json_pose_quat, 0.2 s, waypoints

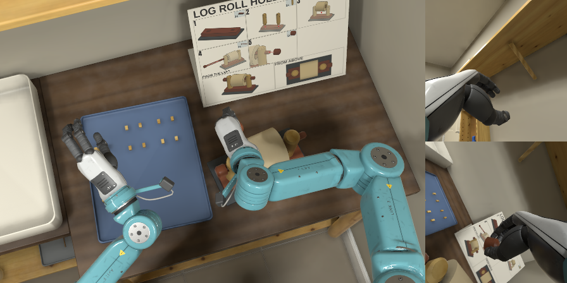R 524 -180 249, 34 -38 -86, 94 6 35, 22, tips 17 27 125, 20 65 126, 4 64 125. L 610 113 383, 95 -7 -30, -30 -42 -86, 46, tips 16 -16 124, 21 -77 126, 4 -77 125. Base. Camera 163 67 1370, 30 -16 -94, -46 -89 0
{"right": {"position": [0.524, -0.180, 0.249], "rotation": [0.265, 0.686, 0.678, -0.010], "gripper": 0.022, "thumb": [0.017, 0.027, 0.125], "index": [0.020, 0.065, 0.126], "middle": [0.004, 0.064, 0.125]}, "left": {"position": [0.610, 0.113, 0.383], "rotation": [0.296, -0.667, 0.450, -0.514], "gripper": 0.046, "thumb": [0.016, -0.016, 0.124], "index": [0.021, -0.077, 0.126], "middle": [0.004, -0.077, 0.125]}, "base": [0.000, 0.000, 0.000]}

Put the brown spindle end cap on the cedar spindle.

{"right": {"position": [0.542, -0.226, 0.275], "rotation": [0.238, 0.743, 0.623, 0.049], "gripper": 0.008, "thumb": [0.017, 0.047, 0.120], "index": [0.020, 0.055, 0.123], "middle": [0.005, 0.056, 0.122]}, "left": {"position": [0.588, 0.084, 0.342], "rotation": [0.271, -0.671, 0.495, -0.481], "gripper": 0.047, "thumb": [0.015, -0.015, 0.125]}}
